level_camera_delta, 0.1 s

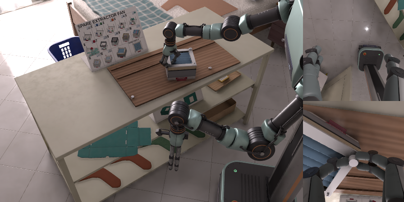R 84 1098 1367, 0 100 0, -77 0 -63, 11, tips 0 -16 130, 12 12 131, -12 13 130. L 82 1022 707, 0 100 0, 20 0 98, 126, tips 0 75 145, 12 -74 147, -12 -74 147. Base. Camera 1214, -1 71 70, 100 2 0

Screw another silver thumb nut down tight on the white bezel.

R500500501500555500489t500506497i500495498m500494497 L500500500500500500500 B500500500
